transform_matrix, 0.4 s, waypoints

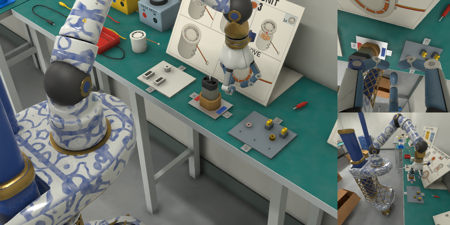R 464 -183 105, 0 0 -100, -29 -96 0, 23, tips 0 -19 131, 17 10 131, -17 10 130. Base. Camera -404 -877 1031, 49 55 -67, 71 -70 -7
matrix: 0.956 -0.293 0.002 0.464 -0.293 -0.956 -0.001 -0.183 0.002 0.000 -1.000 0.105; gripper: 0.023; thumb: 0.000 -0.019 0.131; index: 0.017 0.010 0.131; middle: -0.017 0.010 0.130
base: 0.000 0.000 0.000

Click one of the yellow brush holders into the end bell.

matrix: 1.000 -0.017 0.002 0.480 -0.017 -1.000 -0.008 -0.291 0.002 0.008 -1.000 0.051; thumb: 0.000 -0.020 0.133; index: 0.017 0.010 0.132; middle: -0.018 0.010 0.132
